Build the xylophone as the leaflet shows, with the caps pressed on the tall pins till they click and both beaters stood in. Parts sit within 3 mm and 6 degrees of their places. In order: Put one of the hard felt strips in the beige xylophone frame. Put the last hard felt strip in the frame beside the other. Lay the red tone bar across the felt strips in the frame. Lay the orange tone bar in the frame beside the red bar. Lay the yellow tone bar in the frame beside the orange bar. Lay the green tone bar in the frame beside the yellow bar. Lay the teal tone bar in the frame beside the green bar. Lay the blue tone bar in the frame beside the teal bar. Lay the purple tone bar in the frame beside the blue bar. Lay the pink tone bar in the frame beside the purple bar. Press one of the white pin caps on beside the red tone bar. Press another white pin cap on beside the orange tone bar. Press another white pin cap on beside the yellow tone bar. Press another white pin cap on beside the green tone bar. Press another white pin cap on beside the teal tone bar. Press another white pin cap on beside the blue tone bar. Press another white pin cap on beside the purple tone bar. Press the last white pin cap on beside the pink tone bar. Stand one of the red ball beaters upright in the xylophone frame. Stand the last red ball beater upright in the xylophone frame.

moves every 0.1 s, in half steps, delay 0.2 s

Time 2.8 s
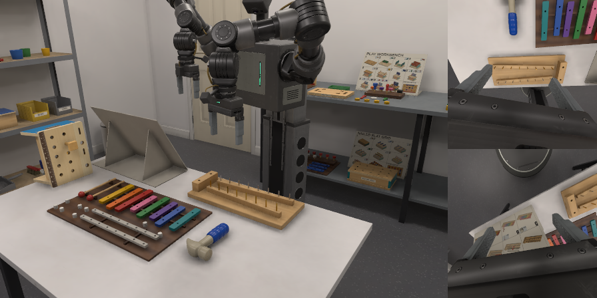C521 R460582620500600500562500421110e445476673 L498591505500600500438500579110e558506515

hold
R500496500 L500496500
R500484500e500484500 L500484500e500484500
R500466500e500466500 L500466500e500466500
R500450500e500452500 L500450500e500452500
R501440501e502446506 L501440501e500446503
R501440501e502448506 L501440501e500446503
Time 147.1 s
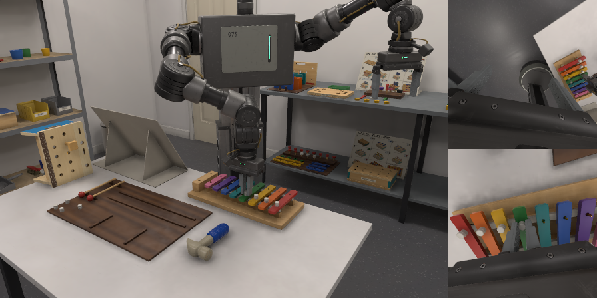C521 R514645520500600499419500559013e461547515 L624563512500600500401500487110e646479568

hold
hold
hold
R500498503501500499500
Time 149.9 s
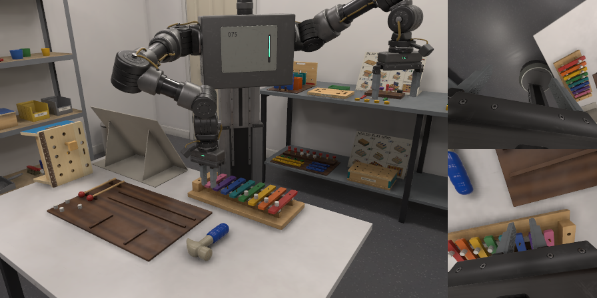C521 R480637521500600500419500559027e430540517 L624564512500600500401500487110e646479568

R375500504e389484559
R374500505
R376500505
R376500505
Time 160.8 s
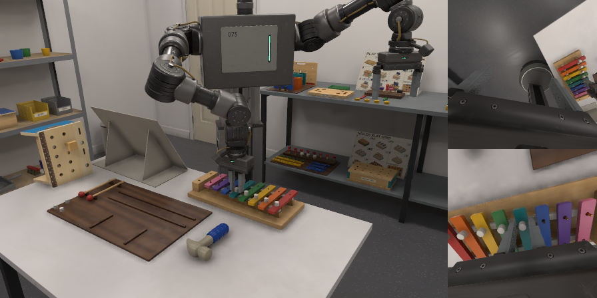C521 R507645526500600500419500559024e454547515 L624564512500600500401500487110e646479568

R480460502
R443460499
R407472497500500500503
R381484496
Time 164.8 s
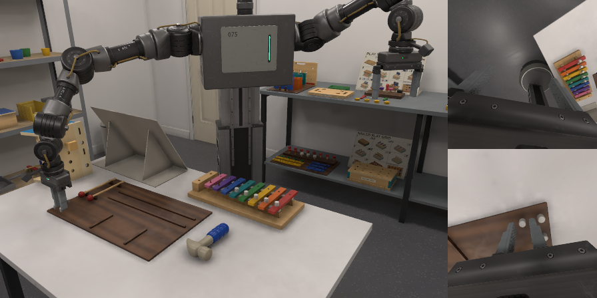C521 R355656521500600500419500559027e373541563 L624563512500600500401500487110e646480568

hold
hold
R500498500500500500473
hold
hold
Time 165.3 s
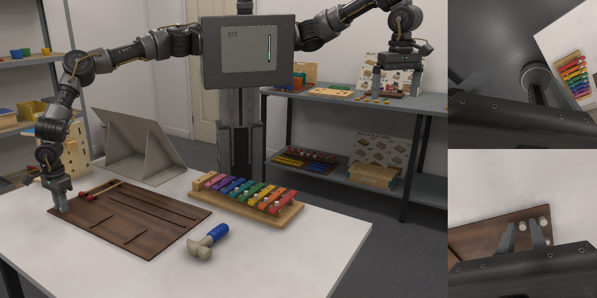C521 R355658521500600500419500559027e375543561 L624563512500600500401500487110e646480568

hold
hold
hold
hold
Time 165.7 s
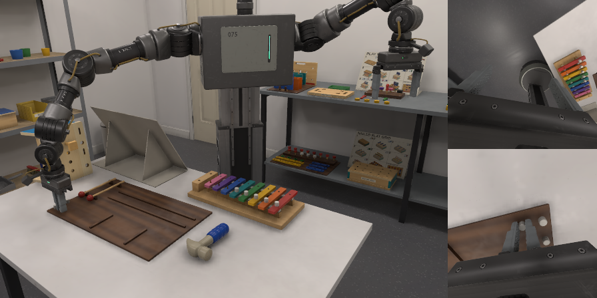C521 R355658521500600500419500559013e374543561 L624563512500600500401500487110e646480568

hold
R501482501
R504460502
R514428501
R530410503
R561412505
R590430508
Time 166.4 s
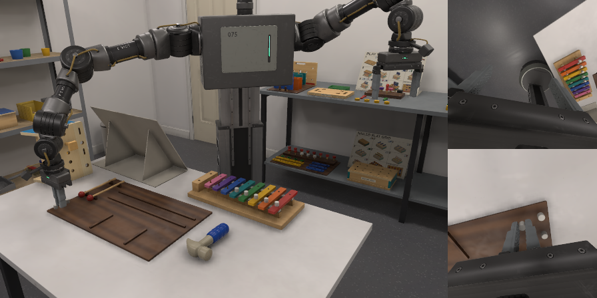C521 R356651521500600500419500559013e372538565 L623564512500600500401500487110e646480568

R611456508
R623478509
R626494509
R628500509
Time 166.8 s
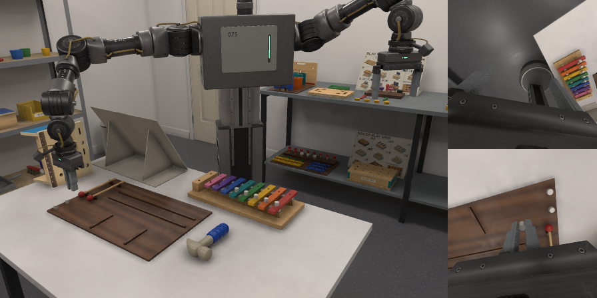C521 R370637523499600499419500559013e368531572 L624563512500600500401500487110e646480568

R628502512e520502456
R630500510
R628500509
R628500509
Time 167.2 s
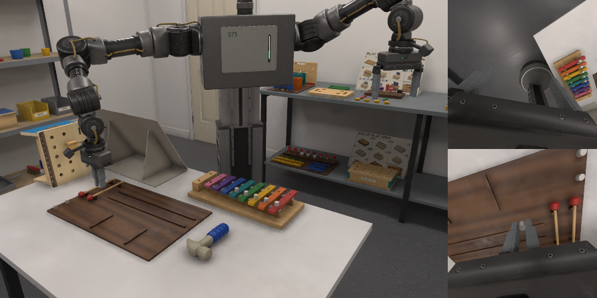C521 R394637524499600500419500559013e370532568 L624563512500600500401500487110e646479568

R628500509
R627500510e556512418
R627500510
R627500510
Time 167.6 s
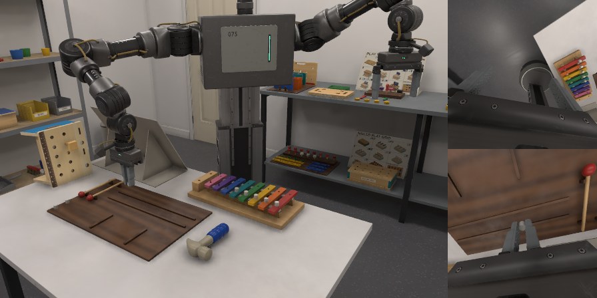C521 R418637526500600500419500559013e376534556 L624563512500600500401500487110e646479568

R627500510
R627500510
R627500510e608518414
R627500510e615514419
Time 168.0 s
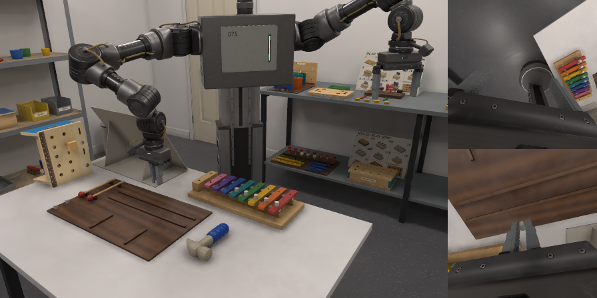C521 R442637528500600500419500559013e390537540 L624564512500600500401500487110e646479568

R626498509e625512427
R627498510e627516438
R627500510e632514447
R627504510
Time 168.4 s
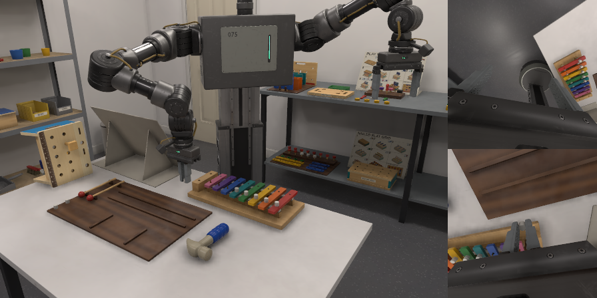C521 R465637530500600500419500559013e412540524 L624563512500600500401500487110e646479568

R617508508
R603512507
R572518506
R541524504
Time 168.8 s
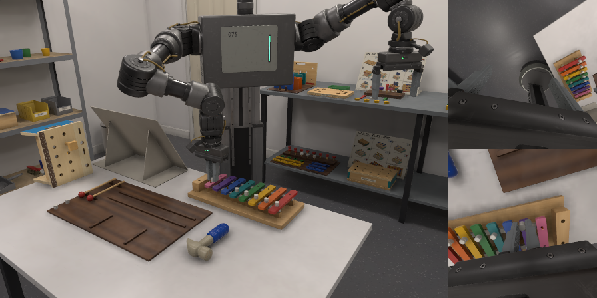C521 R489638532500600500419500559013e436544516 L624564512500600500401500487110e646479568

R514518501
R503508500
hold
hold
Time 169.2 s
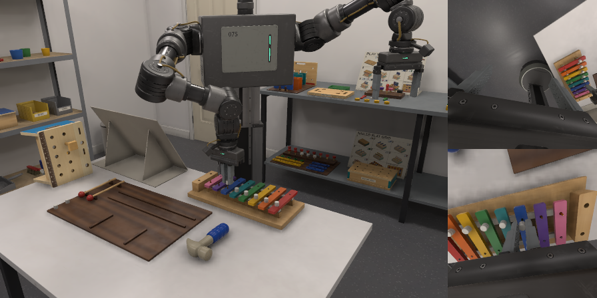C521 R499641532500600500419500559013e447548515 L624564512500600500401500487110e646479568

hold
hold
R499500499
R497502497
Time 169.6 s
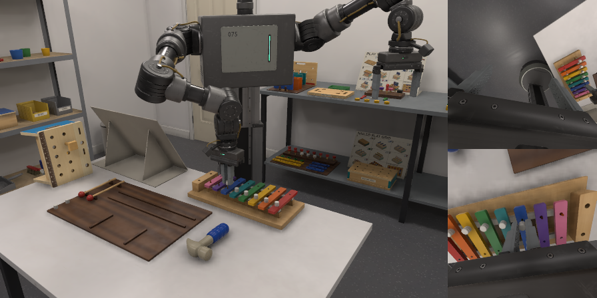C521 R499641532500600500419500559013e447548515 L624564512500600500401500487110e646479568

R499508499
R500512500
R500512500
R500510500
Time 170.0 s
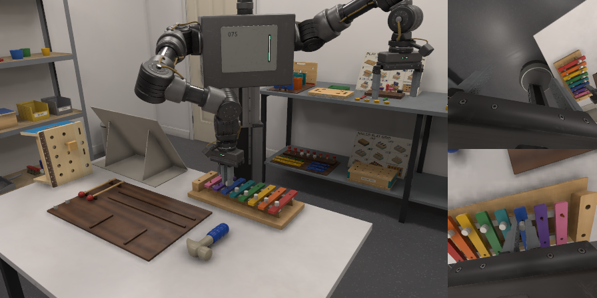C521 R499642532500600500419500559013e446548515 L624563512500600500401500487110e646479568

R499512501
R499512501
R500512500
R500510500
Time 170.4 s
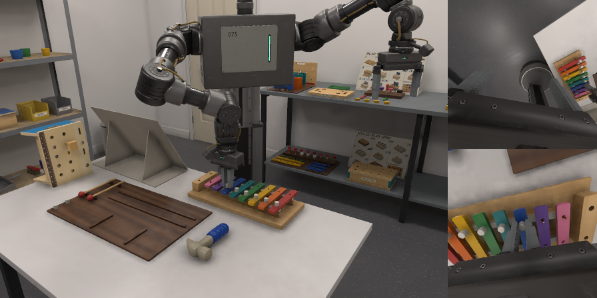C521 R499644532500600500419500559013e446550516 L624564512500600500401500487110e646479568

R500514500
R500516500
R500500500
hold
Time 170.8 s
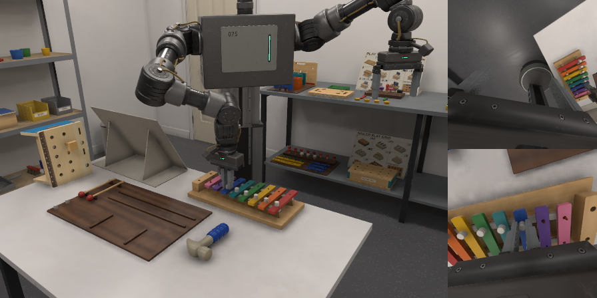C521 R499645532500600500419500559013e446550516 L624563512500600500401500487110e646479568

hold
hold
hold
hold
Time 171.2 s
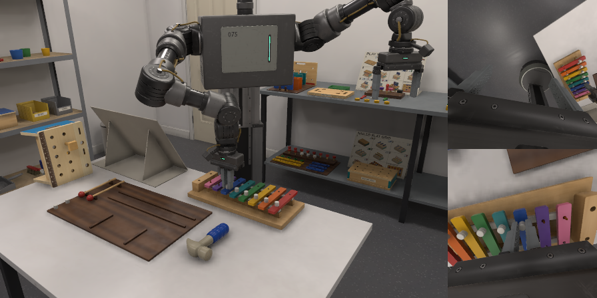C521 R499645532500600500419500559013e446550516 L624564512500600500401500487110e646480568

hold
R500498500
hold
hold
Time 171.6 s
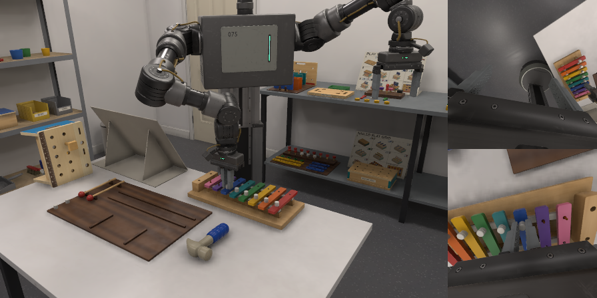C521 R499645532500600500419500559013e446550516 L624563512500600500401500487110e646479568

R500498500500500500511
hold
hold
hold
R499490501
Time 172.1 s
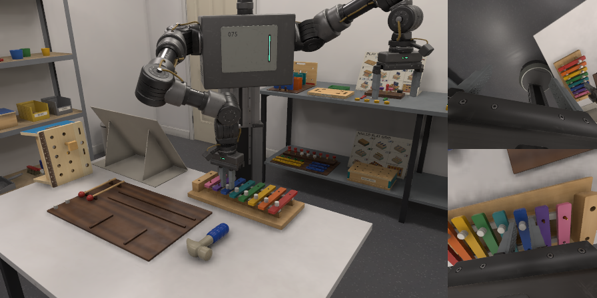C521 R499645532500600500419500559024e446550516 L624563512500600500401500487110e646479568

R499472501e499474493
R477462501e479458492
R442462501500498500503e442456498
R404474503503498500500e397468511
R384484504506496498500e371478526
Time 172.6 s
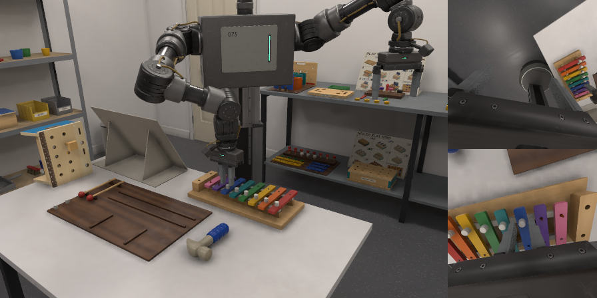C521 R498641532500600500419500559024e446546515 L624564512500600500401500487110e646479568

R375494504506494498500e360482539
R374498505506492498500
R378500504506492498500
R376500505507494496500
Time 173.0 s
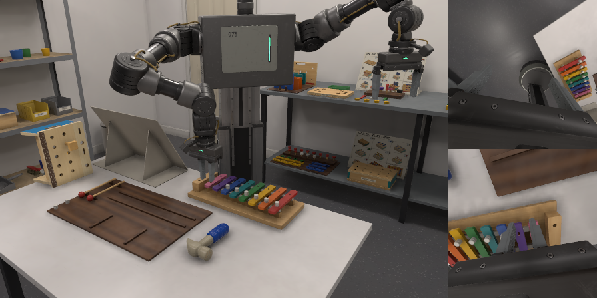C521 R478637533501600502418500557027e424541519 L624563512500600500401500487110e646479568

R376500505507494496500
R376500505506494498500
R376500505506494498500e403476584
R378500504506494498500
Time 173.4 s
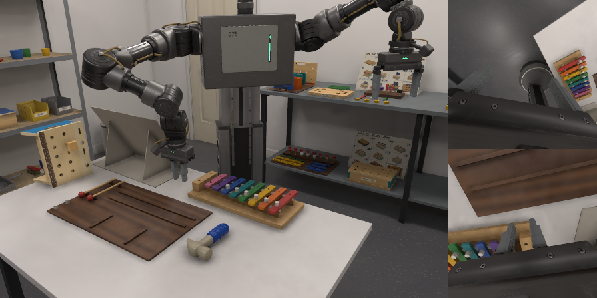C521 R458637533503600506416499554027e399539532 L624564512500600500401500487110e646479568

R377498503506494498500
R378498504506492498500
R375500504506492498500
R376500505506492498500
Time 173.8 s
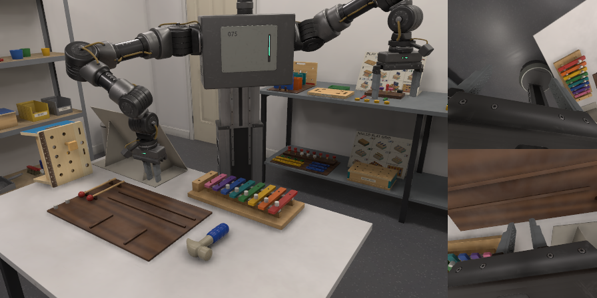C521 R432637534505599510413499550027e382535548 L624563512500600500401500487110e646479568

R375500504506494498500
R376498505506494498500
R378498504506494498500
R378498504506494498500
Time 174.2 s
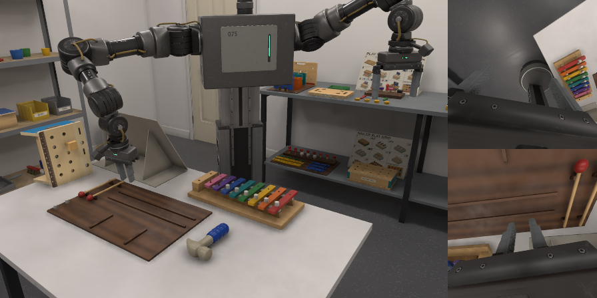C521 R411637535506599514411499546027e372532562 L624563512500600500401500487110e646479568

R375500504506494498500e490490519
R378500504506492498500
R377504503506492498500
R379512503506492498500
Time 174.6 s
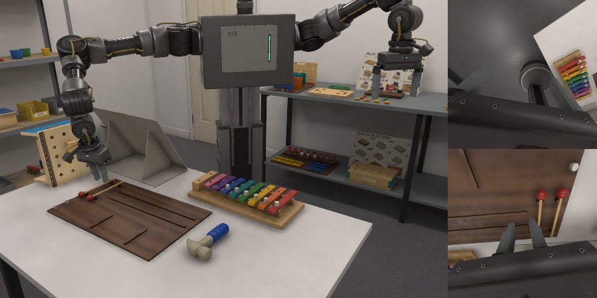C521 R385637536508598519409500542027e369531570 L624563512500600500401500487110e646479568

R388530503504494499500
R406550503504496499500
R436560503
R466556501
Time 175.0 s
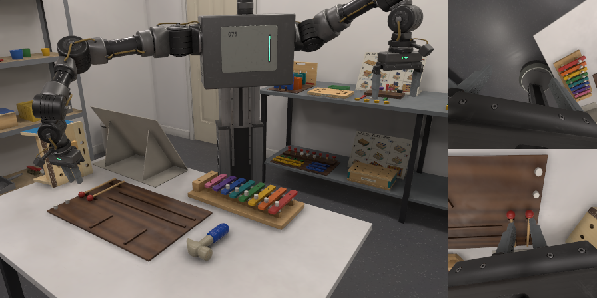C521 R363639536510597523407500537027e370533566 L624563512500600500401500487110e646479568

R489540499
hold
hold
hold
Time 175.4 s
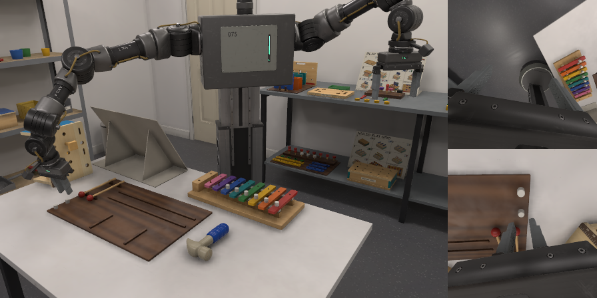C521 R354648537510596524407500537027e375541559 L623564512500600500401500487110e646479568

R500500500
R500502500
R500508500
R500518500
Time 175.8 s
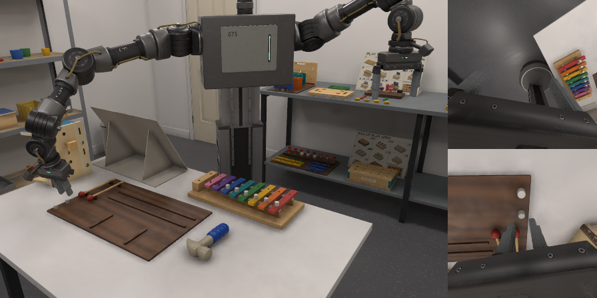C521 R354650537510597524407500537027e375541559 L624563512500600500401500487110e646479568

R501528501
R501536501
R500532500
R500522500
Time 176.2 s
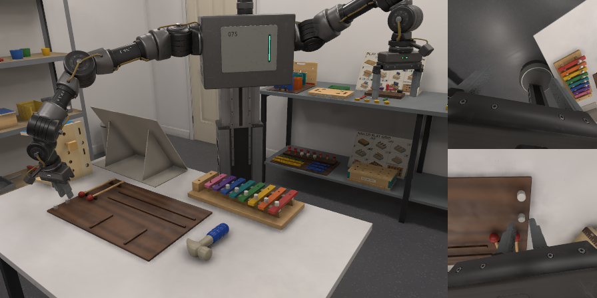C521 R354653537509597524407500537027e376543558 L624563512500600500401500487110e646479568

R500510500
hold
hold
R500500500500500500473
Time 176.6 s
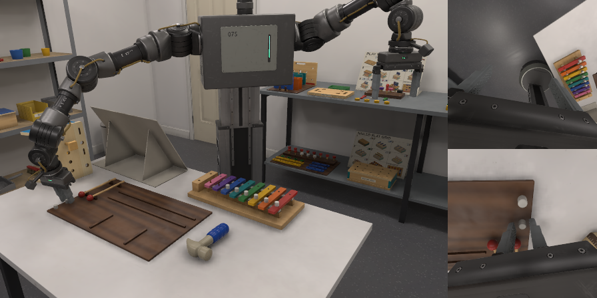C521 R354657537510597524407500537027e378547557 L624563512500600500401500487110e646479568

hold
hold
hold
hold
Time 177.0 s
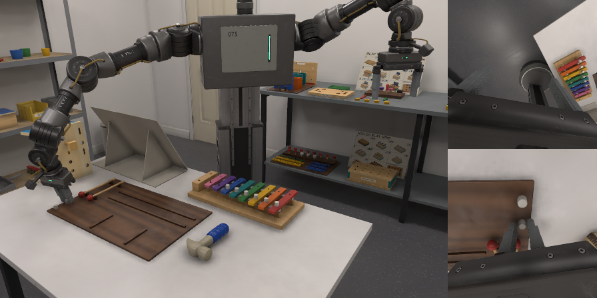C521 R354657537510597524407500537015e378547557 L624563512500600500401500487110e646479568

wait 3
R500482500
R503462500
R511432501
R527414500500502500500
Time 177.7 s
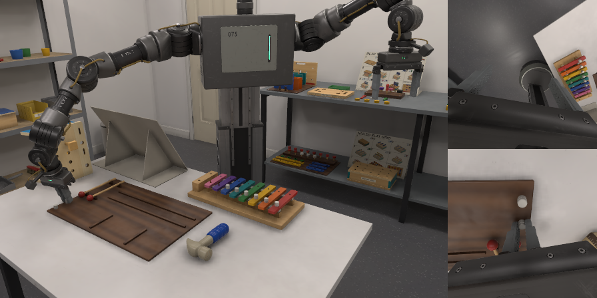C521 R354657537510597524407500537013e378547557 L624563512500600500401500487110e646479568

R555412502500504500500
R583426503501506499500
R607452503501506499500
R617474503501506499500
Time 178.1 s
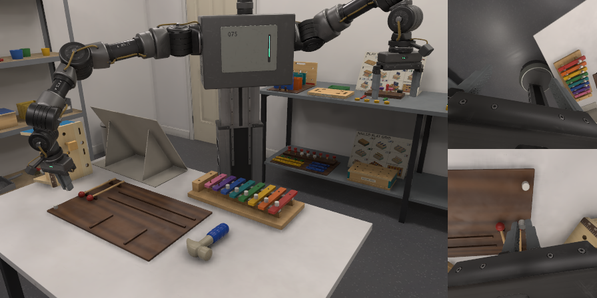C521 R357645537509597523407500537013e372535564 L624563512500600500401500487110e646479568

R625492502501506499500
R625498502501508499500
R625500502501508499500
R623500503499508499500
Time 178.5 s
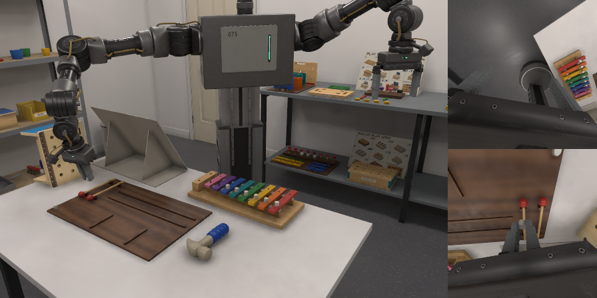C521 R379636537510597523409500541013e369532569 L624563512500600500401500487110e646479568

R623500503499506499500
R623500503499506499500
R625500502501506499500e532508442
R625500502501508499500
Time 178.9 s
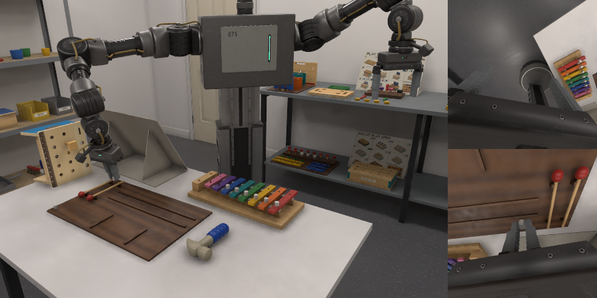C521 R402636538511597522411500546013e371533565 L624563512500600500401500487110e646479568

R622500502501508499500
R623500503500508500500
R623500503500506500500
R622500502499506499500
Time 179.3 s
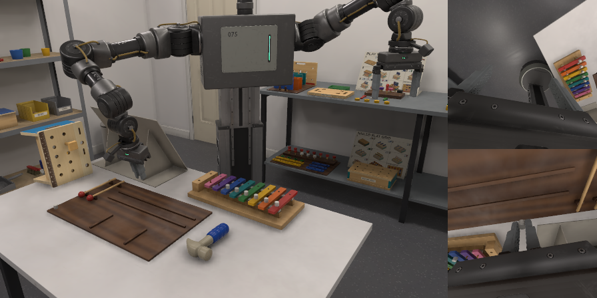C521 R423636538512597522413500549013e377535554 L624564512500600500401500487110e646479568

R622500502501506499500e571518426
R625500502501508499500
R623498500500508500500
R623500503499508499500
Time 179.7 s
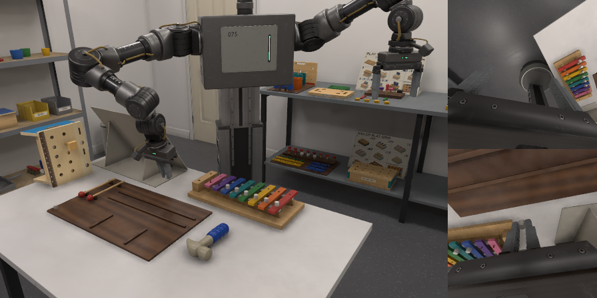C521 R448636539513597522415500553013e389540541 L624563512500600500401500487110e646479568

R623500503499506499500
R619504504500506500500e604522442
R609508502500504500500e601520451
R595512501e590520463
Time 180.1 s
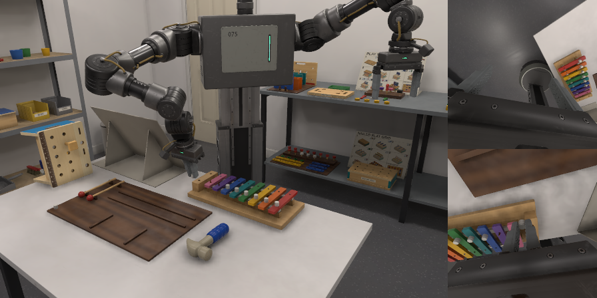C521 R472636539515597521418500557013e406544528 L624564512500600500401500487110e646479568

R565520501e562522480
R535522501
R510518502
R501508501
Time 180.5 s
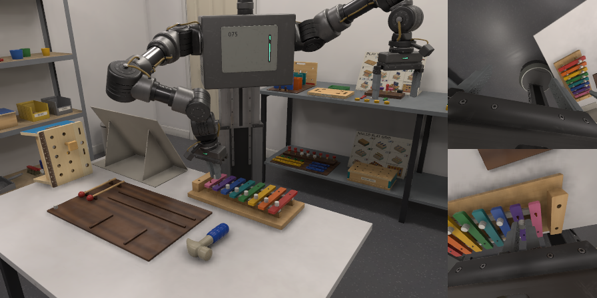C521 R489638539515597521419500559013e424548521 L624564512500600500401500487110e646479568

hold
hold
hold
hold
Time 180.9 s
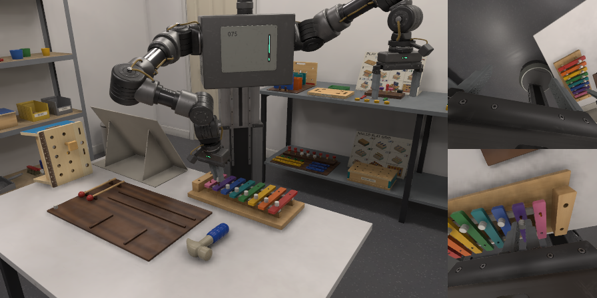C521 R491641539515597521419500559013e425550521 L623563512500600500401500487110e646479568

R499502499
R499504499
R499508499
R500510500
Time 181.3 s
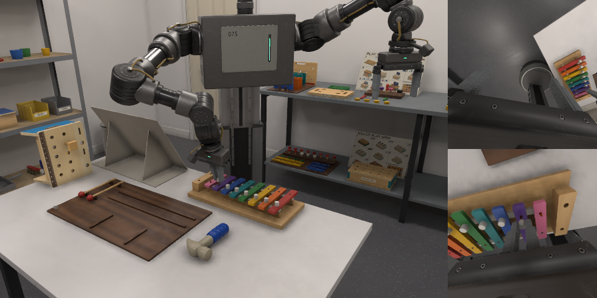C521 R491641539515597521419500559013e425550521 L624564512500600500401500487110e646479568

R500510500
R501510501
R500510500
R500512500
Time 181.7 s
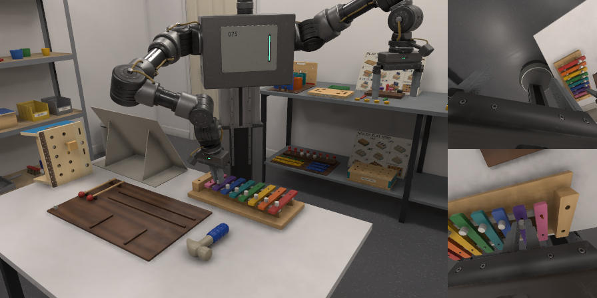C521 R491643539515597521419500559013e425551521 L624564512500600500401500487110e646479568

R500510500
R500510500
R500512500
R500516500
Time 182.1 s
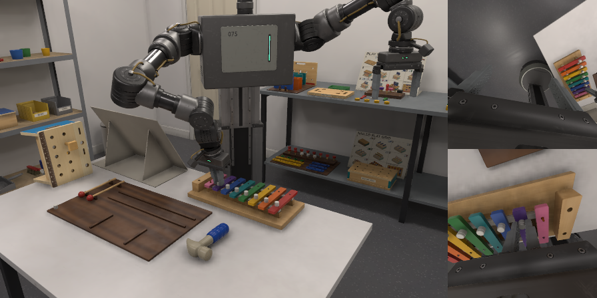C521 R491644539515597521419500559013e425552521 L624563512500600500401500487110e646479568

R500500500
hold
hold
hold
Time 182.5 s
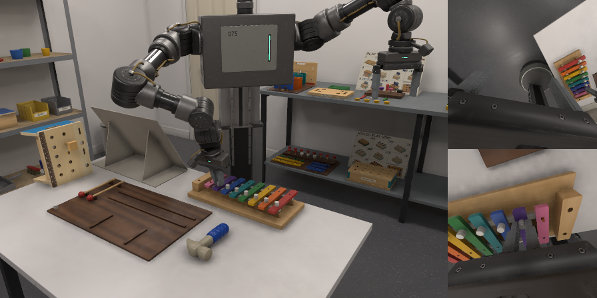C521 R491645539515597521419500559013e425553521 L624563513500600500401500487110e646479568

hold
hold
R500498500
hold
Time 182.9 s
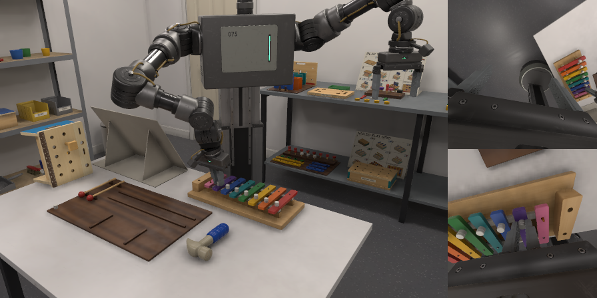C521 R491645539515597521419500559013e425553521 L624563512500600500401500487110e646479568

R500496500
hold
hold
R500500500
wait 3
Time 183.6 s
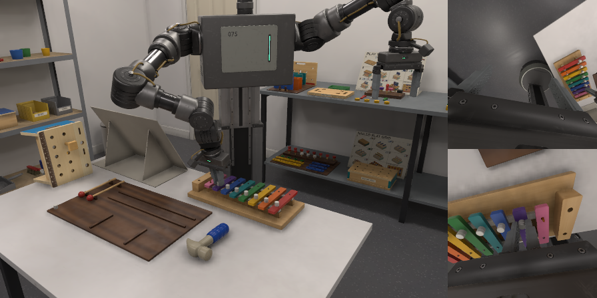C521 R491645539515597521419500559013e425553521 L624563512500600500401500487110e646479568

R500500500500500500511
hold
hold
hold
R499492501
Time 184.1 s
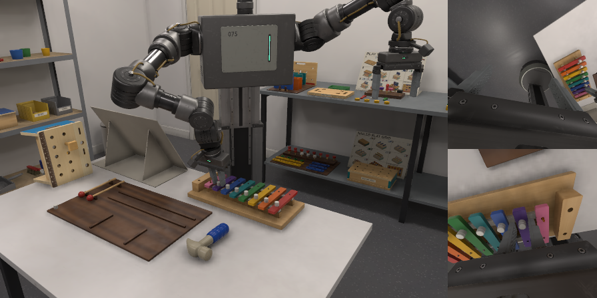C521 R491645539515597521419500559024e425553521 L624564512500600500401500487110e646479568

R497476500
R482462498500502500500
R448462496500506500503
R412472495500514503500
R389484492500524506500
